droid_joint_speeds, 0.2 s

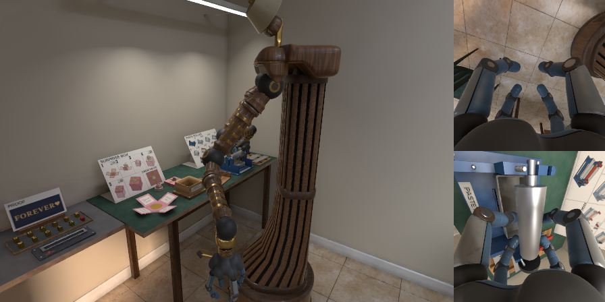R joints -31 43 141 126 6 -85 -44, 272 -580 127, 41 -33 -85, 15 -90 41, 65, tips 0 -42 178, 42 4 177, 3 42 177, -40 -3 177. L joints 15 41 101 81 -42 -76 13, 257 739 -3, 0 0 -100, 52 -86 0, 59, tips 0 40 179, 39 0 179, 0 -39 179, -39 0 179. Torso joints 575. Base. Camera 190 1549 826, 8 -95 -30, -100 -8 0

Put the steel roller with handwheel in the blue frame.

[0.06, -0.05, -0.02, -0.11, 0.00, -0.05, 0.03, 0.75, 0.000, 0.000, 0.000, 0.000, 0.000, 0.000, 0.000, 0.000, 0.000, 0.000, 0.000, 0.000, 0.00, 0.00, 0.00, 0.00, 0.00, 0.00, 0.00, 0.70, 0.000, 0.000, 0.000, 0.000, 0.000, 0.000, 0.000, 0.000, 0.000, 0.000, 0.000, 0.000, 0.000, 0.000, 0.000, 0.00]
